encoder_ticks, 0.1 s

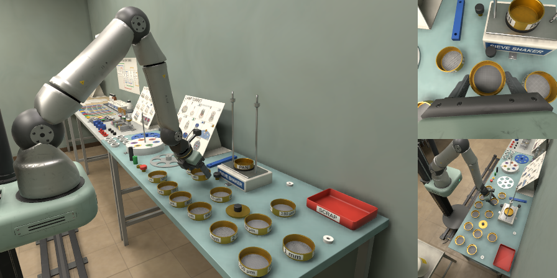R joints -5 41 1 128 -11 -25 3, 544 64 58, 56 14 -82, 23 -97 0, 79. Torso joints 578. Base. Camera 44 -810 500, 51 81 -29, 84 -54 -3
1996,2520,2054,3508,1921,1764,2083,79,578,0,0,2048

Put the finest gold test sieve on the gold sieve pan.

2026,2474,2065,3471,1912,1847,2104,69,578,0,0,2048
